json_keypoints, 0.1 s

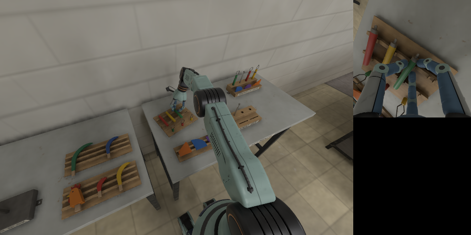R 648 -78 34, -7 33 -94, 22 -91 -34, 24, tips 0 -19 147, 18 10 147, -18 11 146. Base. Camera 43 179 720, 59 -26 -76, -40 -91 0
{"arm": {"points": [655.7, -117.5, 147.2, 642.8, -57.3, 41.9, 652.4, -97.7, 26.8], "thumb": [0.0, -19.0, 147.2], "index": [17.6, 10.1, 146.9], "middle": [-17.9, 10.6, 146.4]}, "base": [0.0, 0.0, 0.000]}

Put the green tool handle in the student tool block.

{"arm": {"points": [655.7, -117.5, 147.1, 644.7, -65.0, 38.9, 650.6, -90.0, 29.6], "thumb": [0.0, -16.6, 146.2], "index": [14.0, 8.5, 145.8], "middle": [-15.7, 9.2, 146.2]}, "base": [-0.1, 0.2, 0.000]}
